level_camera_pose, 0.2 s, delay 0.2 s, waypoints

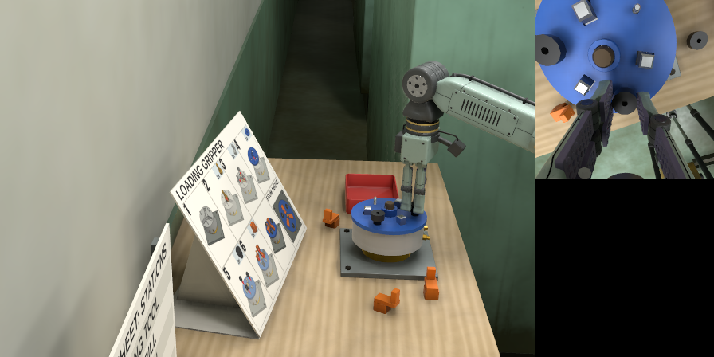R 297 667 1407, 0 100 0, 46 0 89, 26. Base. Camera 1656, 0 40 92, 100 0 0
R574667602500600500546500589026 B500500500

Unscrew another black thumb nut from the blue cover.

R575667602500600499499501600017
